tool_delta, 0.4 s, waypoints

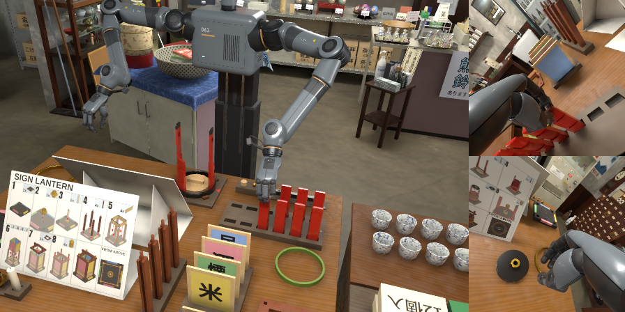R -519 730 1403, 0 100 0, -65 0 -76, 17, tips 17 30 123, 25 64 125, 6 63 125, -13 40 67. L 128 782 1043, 10 99 -9, 28 6 96, 2, tips 16 -38 123, 24 -56 124, 6 -56 124, -13 -41 58. Base. Camera 938, 2 51 86, 100 -4 0

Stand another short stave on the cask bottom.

R500500500500500500501t500500500i500501500m500500500r500500500 L500500478500500501498t504472486i499516493m500513493r500499498 B500500500
